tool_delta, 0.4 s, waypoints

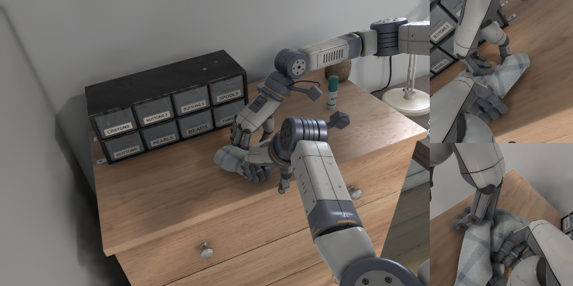R 32 544 637, -7 100 -5, -86 -9 -50, 16, tips 16 34 121, 21 64 124, 4 67 124, -13 66 122, -27 68 109. L 63 538 526, 1 100 0, 50 0 -87, 40, tips 15 -19 124, 21 -74 125, 4 -74 125, -12 -75 122, -27 -77 109. Camera 558, -8 62 78, 99 12 0

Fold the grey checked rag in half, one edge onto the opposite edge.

R500500499500500500503t500495502i500500501m500498500r500495500l500494500 L500500500500500500499t500500499i500499500m500500500r500500500
